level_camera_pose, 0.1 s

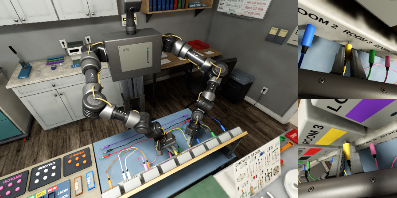R 135 737 421, 59 81 -8, -81 58 -8, 13. L 261 833 532, -18 90 -39, -75 -39 -54, 13. Base. Camera 944, -1 64 77, 100 1 0
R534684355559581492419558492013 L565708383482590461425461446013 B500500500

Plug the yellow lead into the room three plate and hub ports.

R536687351559581491419558492000 L567711378482590460426461446000
